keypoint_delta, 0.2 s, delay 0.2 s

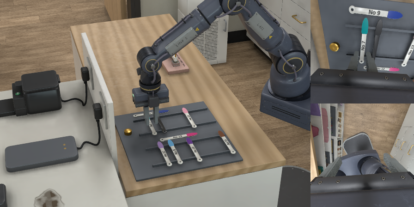R 533 719 1986, 0 100 0, 86 0 51, 110. L -36 951 1430, 0 100 0, 96 0 27, 18. Base. Camera 1000, -1 53 85, 100 2 0

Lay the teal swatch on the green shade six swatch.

R500500500 L501514500500499502500499502 B500500500
